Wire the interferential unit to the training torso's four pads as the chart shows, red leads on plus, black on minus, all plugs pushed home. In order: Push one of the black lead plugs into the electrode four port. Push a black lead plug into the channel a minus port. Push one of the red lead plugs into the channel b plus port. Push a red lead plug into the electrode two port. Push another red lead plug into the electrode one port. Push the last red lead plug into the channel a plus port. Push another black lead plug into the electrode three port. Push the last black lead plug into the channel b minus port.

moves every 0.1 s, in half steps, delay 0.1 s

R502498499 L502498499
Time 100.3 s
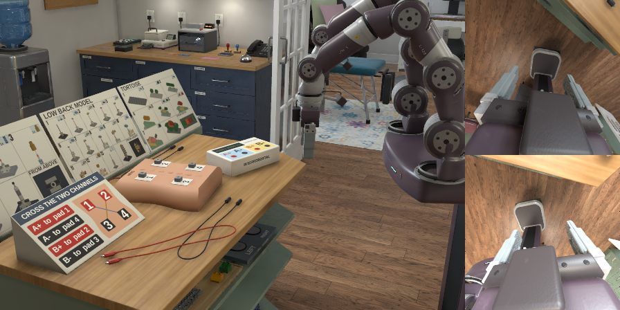C520 R572623692500600500506500600094e630533679 L552634612501600500506500600094e607539592

B500500498
B501502494
B502503489
B503505483
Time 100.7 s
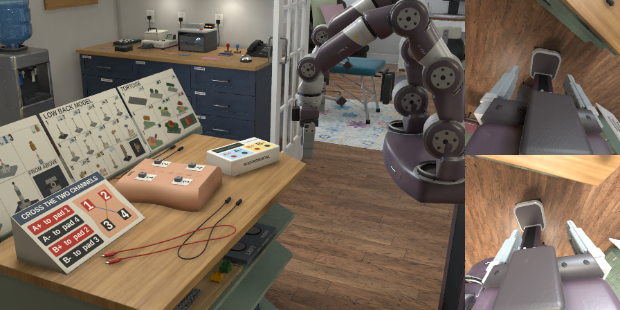C520 R572623693500600500507500600094e630533679 L551634613501600499508500600094e606539592

B504506477
B505508471
B506509466
B506510460
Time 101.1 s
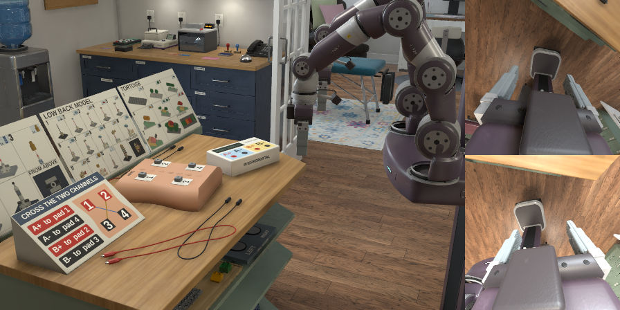C520 R575623696500600500515500599094e632533678 L548634617501600499515500599094e602539593

B507512455
B509514450
B510515445
B510515440
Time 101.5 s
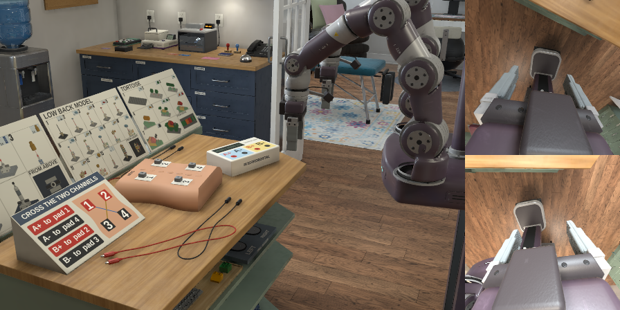C520 R581623701500600500528500596094e635533676 L544634627501600499529500596094e595539595

B511516437
B512517433
B512519430
B513520426
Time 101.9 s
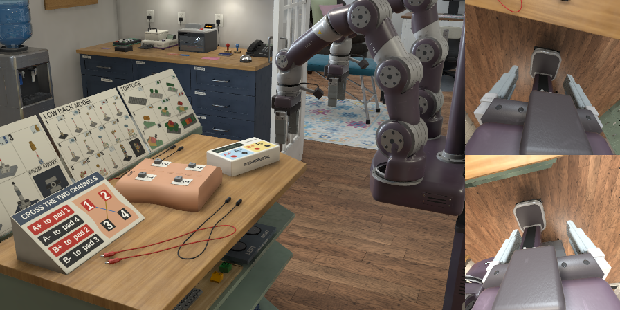C520 R591623707500600500546500589094e639533672 L540634642501600499546500589094e584539601

B514520422
B514520420
B515521418
B515522417
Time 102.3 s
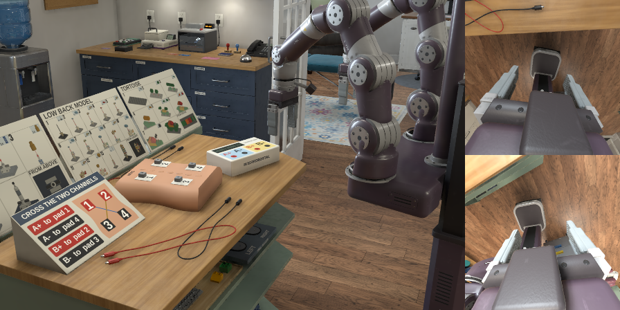C520 R604623711500600500566500575094e642533666 L539634659500600499566500575094e573539609

B515522416
B515522414
B516522413
B516523412
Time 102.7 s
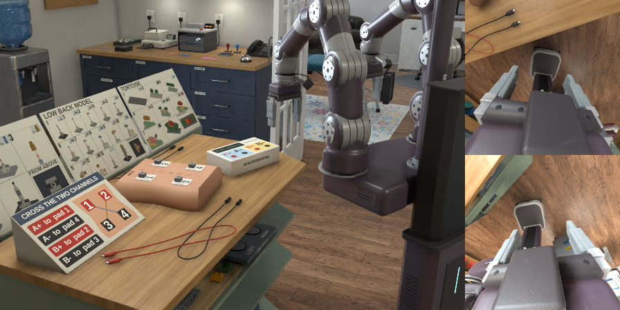C520 R618623712500600500582500557094e644533659 L543634678500600499583500556094e563539621

B516523412
B516522413
B515522415
B515522416
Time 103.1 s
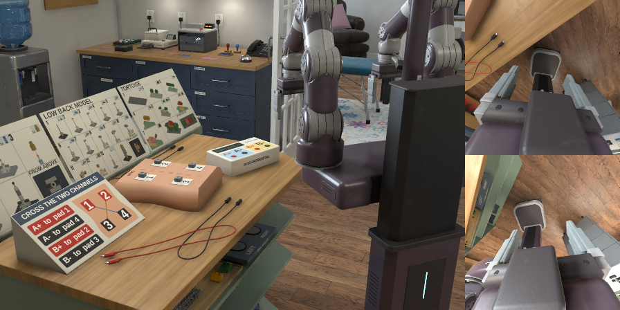C520 R633623710500600500594500533094e645533652 L551634697500600499594500533094e556539636

B515521418
B514521420
B513520423
B513519426
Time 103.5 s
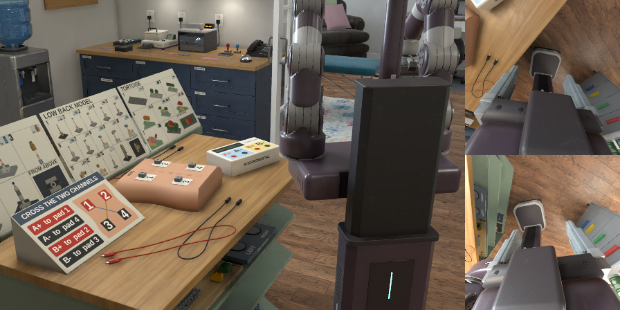C520 R646623704500600500600500509094e643533645 L564634711500600499600500509094e553539652

B513518429
B512518432
B511517436
B511516440
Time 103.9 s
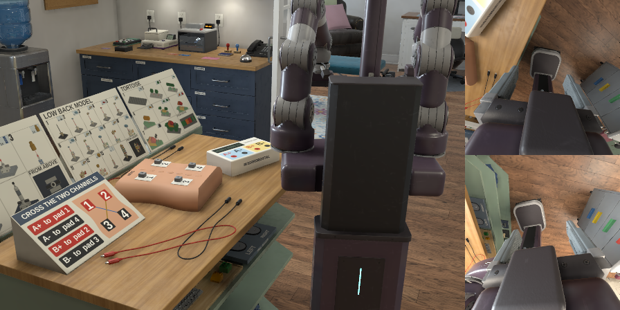C520 R656623696500600500599500488094e640533639 L577634721499600499599500488094e554539665

B510514444
B509513449
B507512454
B507511459
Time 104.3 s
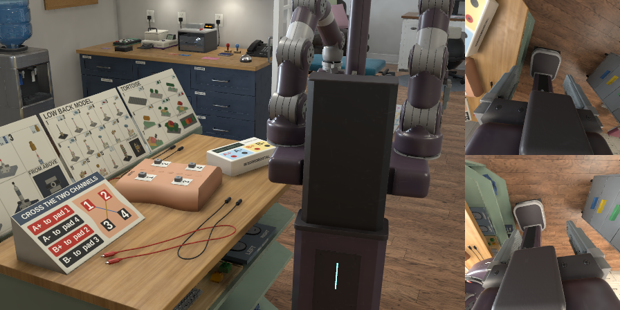C520 R662623689500600500596500472094e638533635 L588634726499600499596500472094e557539676

B506510465
B505508470
B504506475
B503505481
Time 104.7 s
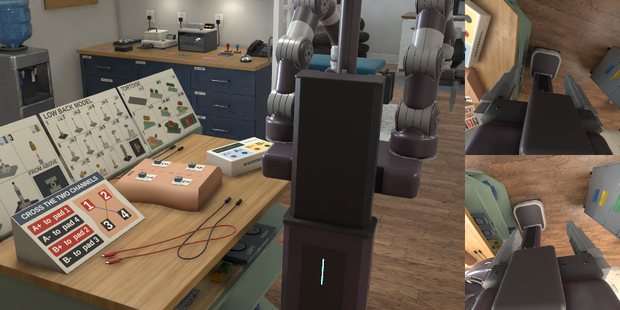C520 R665623685500600500593500463094e635533633 L595634729499600499593500462094e560539682

B502504487
B501502493
hold
hold
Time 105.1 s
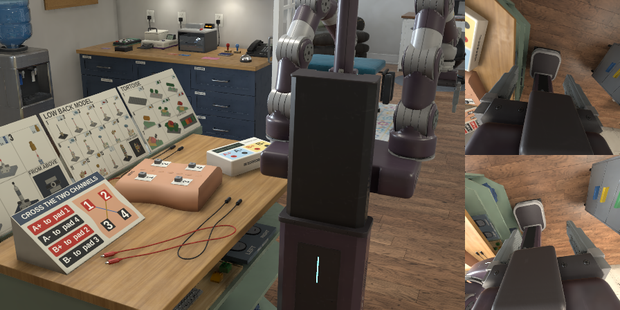C520 R666623683500600500591500459094e634533632 L598634729499600499591500459094e561539684

L476490496500500500460
L446486493500498500460
L412490492502492499460
L384496490502488499472
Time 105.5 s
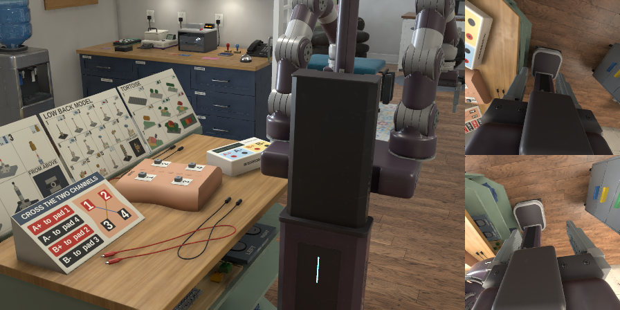C520 R667623683500600500591500459094e634533632 L591632729500600499592500460054e557538682

L372502489503484501500
L370508488503480501500
L370512488503480501500e466488472
Re502494504 L372512489502480504500e475488481
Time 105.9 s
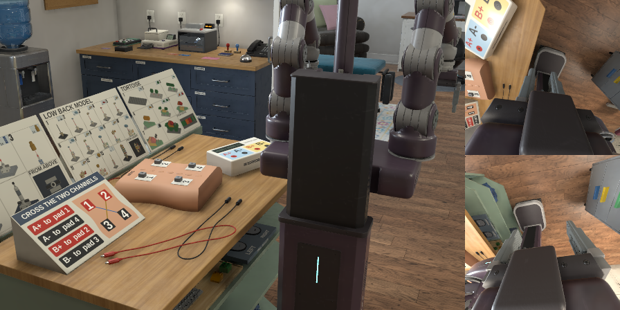C520 R666623683500600500591500459094e634533632 L564633727502600501596499472030e547535674

L373514491502478504500e480494487
Re499504498 L373516491502478504500e480500496
L368518489502478504500e478502504
L370518490503476505500e476504514
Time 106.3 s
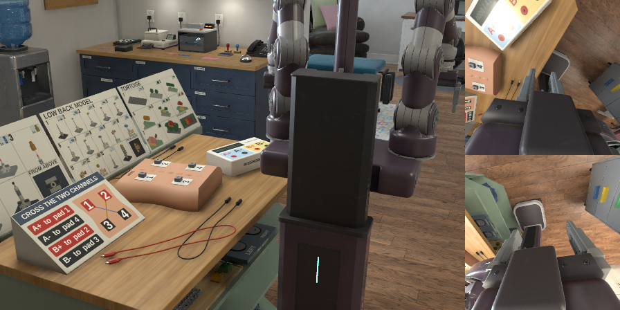C520 R666623683500600500591500459094e635532632 L537636725502600503599498488030e542534671

L372520489503476505500e471506523
L372520489503476505500e461508530
L372522489504478505500e453512532
L370524490506478504500e445516529
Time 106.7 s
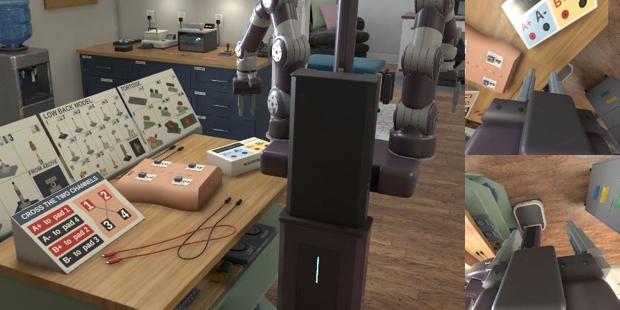C520 R666623683500600500591500459094e634533632 L510641723501600505600498505030e535535676

L371524491507476505500e440520527
L372524489507476505500e434522523
L372526489507476505500e429526519
L372530489508476507500e424534517
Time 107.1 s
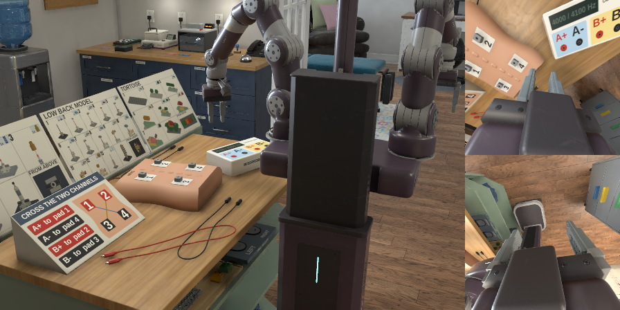C520 R666623683500600500591500460094e634533632 L483647722500599510598498521030e521539681

L373530491508476507500e424538513
L373532491508476507500e420542510
L372534489508476507500e421548507
L375536490508476507500e422554505
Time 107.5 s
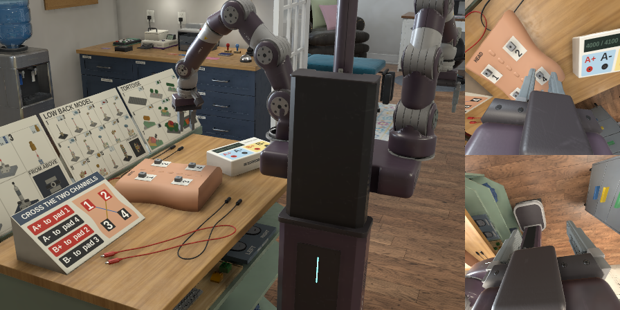C520 R666623683500600500591500460094e634533632 L456654720495599515593499538030e504547684

L375538490508476507500e425562501
L378542491508476507500e427568500
L378546491508478507500e427576500
L380550492508478507500e428584499
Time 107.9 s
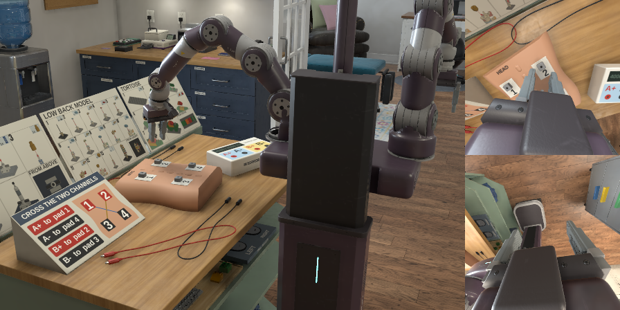C520 R666623683500600500591500460094e634533632 L430663718489598519585499553030e488560685

L387558491506478508500e433594499
L394564492506482508500e441602498
L414568493505486506500e452602497
L440564496503490507500e464588500
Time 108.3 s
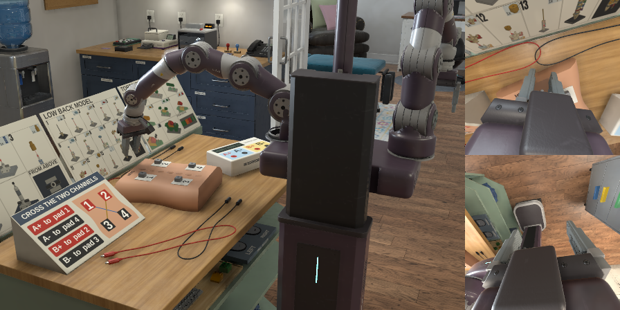C520 R666623683500600500591500460094e634533632 L406676717484596521577499564030e473580685

L466552499
L484536499
L496518500
L500504500
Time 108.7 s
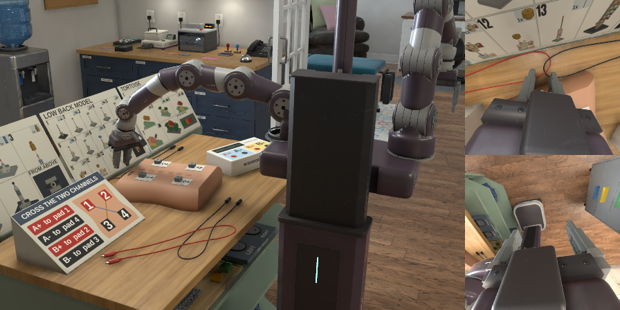C520 R666623683500600500591500459094e634533632 L400686717481596522575500566030e468595685

hold
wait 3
L503496501
hold
hold
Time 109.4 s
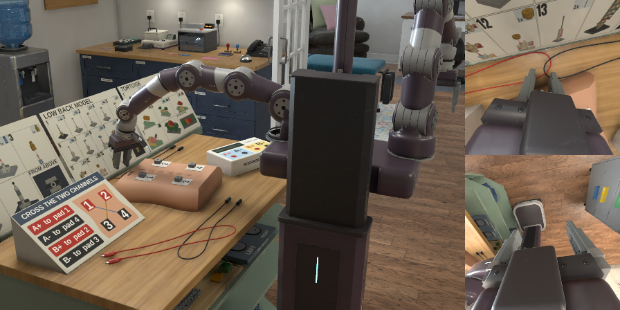C520 R666623683500600500591500460094e634533632 L400687717480596522575500566030e468595685

hold
L500504504500504500484
L497512508500506500500
L495524512502508499500
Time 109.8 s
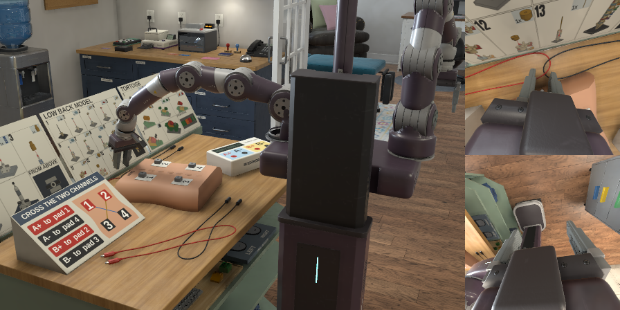C520 R666623683500600500591500459094e634533632 L399687718481596522576500565015e468596685

L495534512503510501500
L495536509501508502500
L499534507501506502500
L500528504
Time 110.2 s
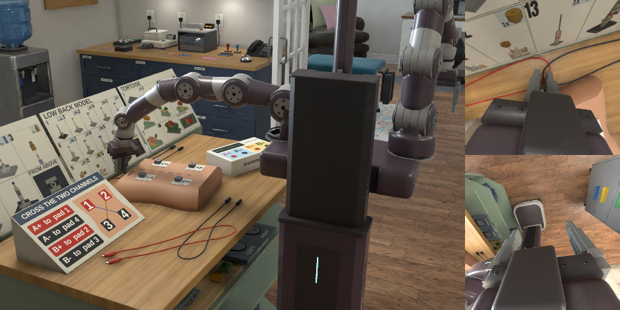C520 R666623683500600500591500460094e634533632 L398695720482596524580500560014e466605686

L501522502
L502516499
L502512499
L502508499
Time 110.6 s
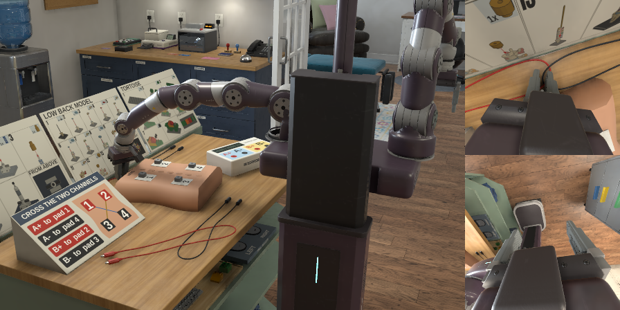C520 R666623683500600500591500459094e634533632 L398700720482595524580500560014e466611686

L500502500
L502500499
hold
hold
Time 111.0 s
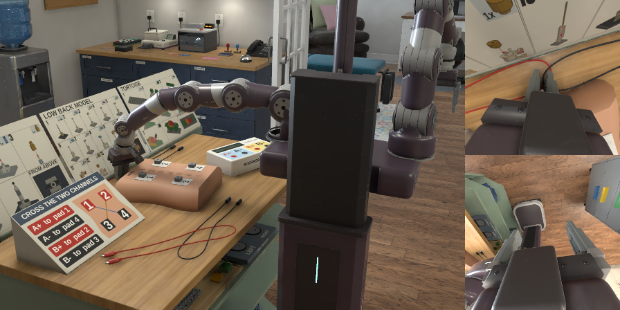C520 R666623683500600500591500459094e634533632 L398701720482595524580500560014e466613686

hold
L502502499
L502504499
hold
hold
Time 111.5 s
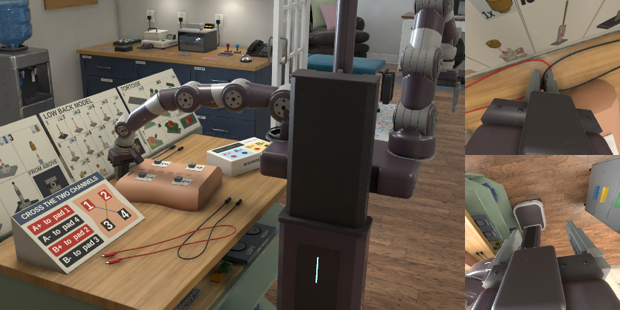C520 R666623683500600500591500459094e634533632 L398701720482595525580500560014e466613686

hold
hold
L502500499500500500486
hold
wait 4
